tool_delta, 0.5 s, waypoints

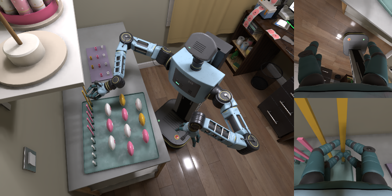R -345 1007 622, -89 42 -19, -21 0 98, 10, tips 19 -13 131, 19 13 131, -19 7 131, -19 -7 131. L 273 1017 358, 0 100 0, -70 0 71, 112, tips 19 66 131, 19 -66 131, -19 -66 131, -19 66 131. Base. Camera 1157, 3 86 52, 100 -3 0

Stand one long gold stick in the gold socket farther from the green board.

R505500497500499500490t500512495i500482492m500484491r500516491 L501500500500500500500 B500500500
